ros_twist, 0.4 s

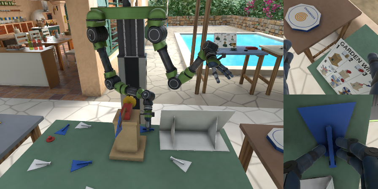R 377 177 20, -4 0 -100, -100 -2 4, 17, tips 0 -17 145, 12 17 146, -12 17 147. L 380 633 410, 54 50 -68, 72 -69 6, 126, tips 0 75 145, 12 -74 147, -12 -74 147. Base. Camera 1417 260 797, -89 -11 -44, -11 99 -2

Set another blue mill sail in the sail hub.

right_twist: {linear: {x: 0.000, y: 0.000, z: 0.000}, angular: {x: 0.00, y: 0.00, z: 0.00}}
right_gripper: {position: 0.004}
right_thumb: {thumb_x: 0.000, thumb_y: 0.017, thumb_z: -0.002}
right_index: {index_x: 0.000, index_y: -0.021, index_z: 0.000}
right_middle: {middle_x: 0.000, middle_y: -0.021, middle_z: 0.000}
left_twist: {linear: {x: 0.000, y: 0.000, z: 0.000}, angular: {x: 0.00, y: 0.00, z: 0.00}}
left_gripper: {position: 0.126}
left_thumb: {thumb_x: 0.000, thumb_y: 0.000, thumb_z: 0.000}
left_index: {index_x: 0.000, index_y: 0.000, index_z: 0.000}
left_middle: {middle_x: 0.000, middle_y: 0.000, middle_z: 0.000}
cmd_vel: {linear: {x: 0.000, y: 0.000}, angular: {z: 0.000}}
